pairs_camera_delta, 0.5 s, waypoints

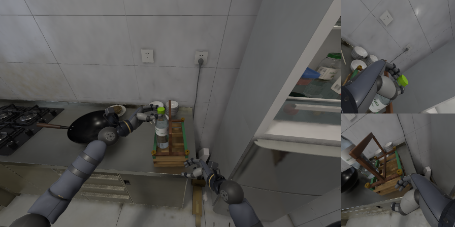R 69 260 611, -83 28 48, 35 -41 84, 40, tips 15 20 124, 24 75 125, 6 74 125, -10 40 66, -22 39 59. L -50 -5 582, 99 -7 9, 12 62 -78, 23, tips 15 -28 124, 23 -67 124, 6 -65 125, -10 -43 56, -22 -42 51. Base. Head -13 39. Camera 721, 0 -78 -63

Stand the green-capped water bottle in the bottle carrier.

R: position x=+0 y=+0 z=-1 rotation rx=+0.1 ry=+0.1 rz=-0.6 grip=-1 thumb thumb_x=+0 thumb_y=+0 thumb_z=+0 middle middle_x=-1 middle_y=+0 middle_z=+0 ring ring_x=+0 ring_y=+0 ring_z=+0 little little_x=+0 little_y=+0 little_z=+0 | L: position x=-10 y=+2 z=+14 rotation rx=+0.0 ry=-0.3 rz=-0.3 grip=-14 thumb thumb_x=+5 thumb_y=-18 thumb_z=-6 index index_x=-1 index_y=+10 index_z=-3 middle middle_x=+0 middle_y=+6 middle_z=-2 ring ring_x=+0 ring_y=+0 ring_z=+0 little little_x=+1 little_y=+0 little_z=+0 | base forward=+0 left=+0 turn_left=+0.0 | head pan=+0.8 tilt=-0.6
